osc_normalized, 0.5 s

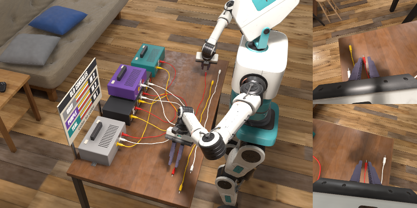R 334 -351 61, 8 -48 -88, -99 -13 -2, 22. L 325 422 61, 6 49 -87, 100 -9 1, 22. Base. Camera 115 1309 1343, 23 -68 -70, -95 -31 -1

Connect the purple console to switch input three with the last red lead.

[-0.038, -0.006, -0.024, -0.025, 0.023, -0.165, 0.66, -0.042, 0.007, -0.023, 0.010, 0.016, 0.129, 0.66, 0.000, 0.000, 0.000]
